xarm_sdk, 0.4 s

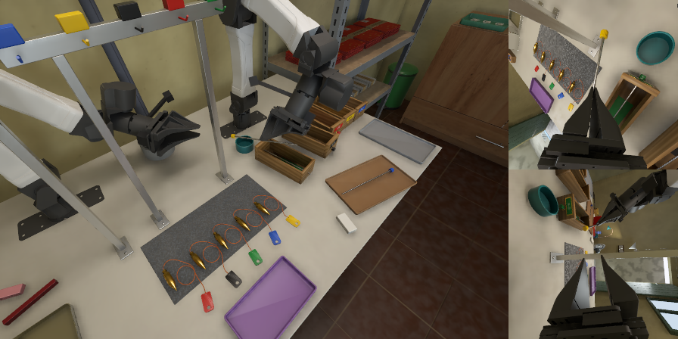R 157 82 918, 74 63 -22, 16 15 97, 26. L 281 218 902, 1 -59 -81, -38 75 -55, 3. Camera 650 -97 1301, -54 41 -74, 62 78 -2
right.set_servo_cartesian([156.7, 82.2, 917.7, 102.9, 0.8, 130.5])
right.set_gripper_position(299)
left.set_servo_cartesian([280.9, 217.8, 901.8, -145.9, -12.3, -161.3])
left.set_gripper_position(32)

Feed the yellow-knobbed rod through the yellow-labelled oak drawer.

right.set_servo_cartesian([156.6, 82.3, 917.8, 102.9, 0.8, 130.5])
right.set_gripper_position(298)
left.set_servo_cartesian([246.7, 197.4, 897.3, -139.6, -24.0, -147.3])
left.set_gripper_position(0)
